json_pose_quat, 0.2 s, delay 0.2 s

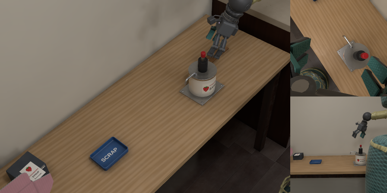R 654 -82 333, 35 25 -90, 35 -93 -13, 112. Base. Camera 272 1220 1502, 33 -60 -73, -91 -41 -7
{"arm": {"position": [0.654, -0.082, 0.333], "rotation": [0.098, -0.962, -0.159, -0.201], "gripper": 0.112}, "base": [0.000, 0.000, 0.000]}

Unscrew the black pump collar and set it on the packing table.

{"arm": {"position": [0.682, -0.121, 0.311], "rotation": [0.048, -0.992, -0.059, -0.100]}}
